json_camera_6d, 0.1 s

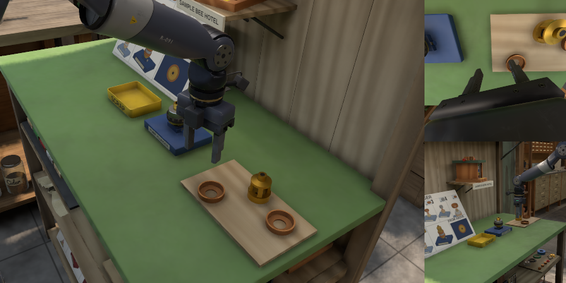R -20 17 829, -7 81 58, 79 40 -47, 61. Base. Camera 1436, 7 -81 -58
{"arm": {"position": [-0.020, 0.017, 0.829], "rotation": [0.610, -0.422, 0.671, 0.789, 0.400, -0.466], "gripper": 0.061}, "base": [0.000, 0.000, 0.000]}

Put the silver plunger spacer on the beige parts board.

{"arm": {"position": [-0.037, -0.023, 0.857], "rotation": [0.610, -0.421, 0.671, 0.789, 0.400, -0.466], "gripper": 0.058}, "base": [0.000, 0.000, 0.000]}
